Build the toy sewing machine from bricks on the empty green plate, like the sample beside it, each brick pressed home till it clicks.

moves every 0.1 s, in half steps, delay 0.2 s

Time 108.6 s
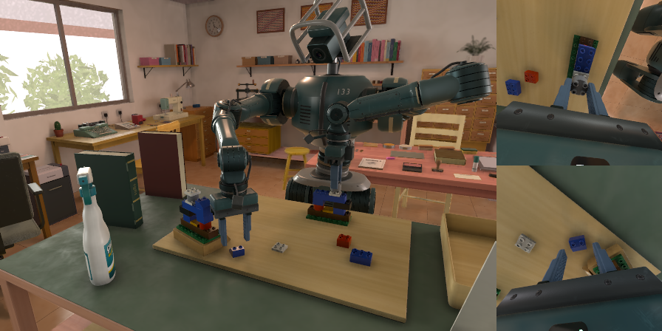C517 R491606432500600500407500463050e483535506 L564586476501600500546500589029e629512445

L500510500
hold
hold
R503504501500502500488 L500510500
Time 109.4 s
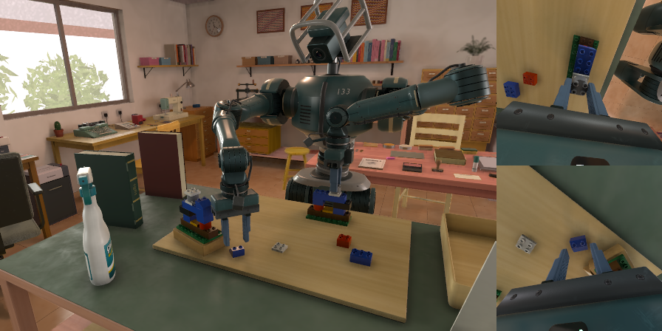C517 R492607432500600500407500464038e483536505 L564589476500600499547500588030e628513445

R497522499 L500516500
R498518497 L500506500
R498512497 L500496500
R500506500 L500494500
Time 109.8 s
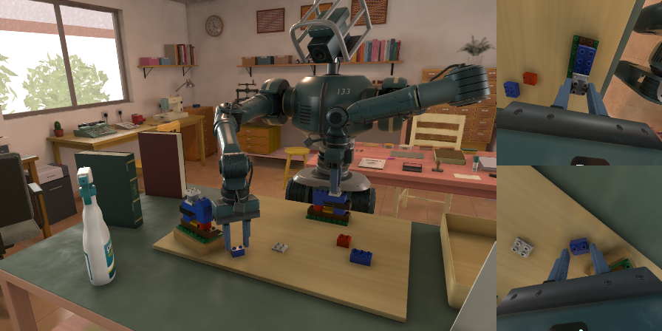C517 R492611433500600500407500464038e484538505 L564589476500600499547500588030e628513445

L500494500
hold
hold
R500502500500500500462 L500502500500500500509
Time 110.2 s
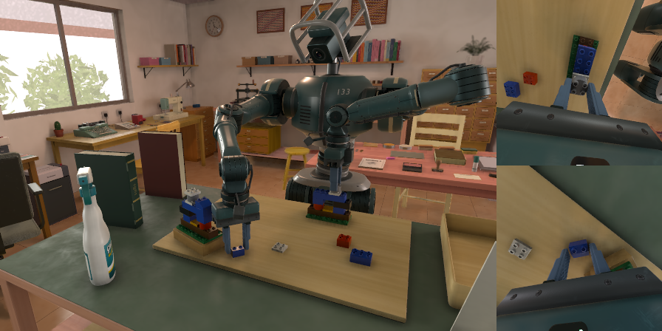C517 R492612432500600500407500464038e484539505 L564588476501600500547500588030e628513445

L500506500
R500500500
L500502500501500502507
hold
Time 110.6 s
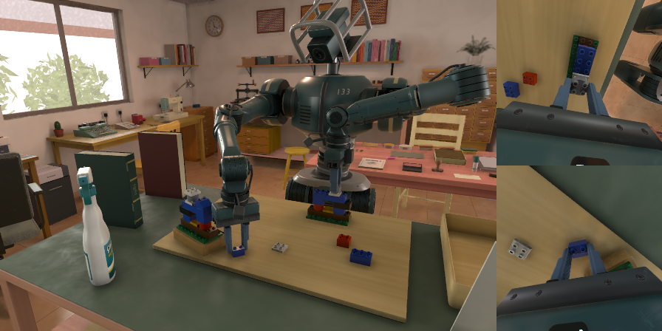C517 R492613432500600500407500464030e484539505 L564589476501600500547500588031e628513445

L500500500500500500500
hold
hold
R500478500 L500500500500500500520
R499454503
